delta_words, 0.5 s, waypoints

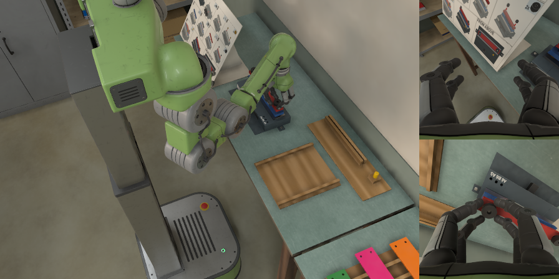R 168 1040 989, 0 100 0, -76 0 65, 17, tips 19 -17 147, 18 17 147, -18 17 147, -18 -17 147. L -127 1044 1159, 26 62 75, 95 0 -32, 101, tips 18 59 146, 18 -58 147, -18 -58 146, -18 59 147. Base. Camera 1999, -6 78 62, 100 8 0

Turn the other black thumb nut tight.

R right 0 ccw 62 open 1t500500500i500500500m500500500r500500500 L near 1 close 1t500500500i500500500r500500500 B500500500
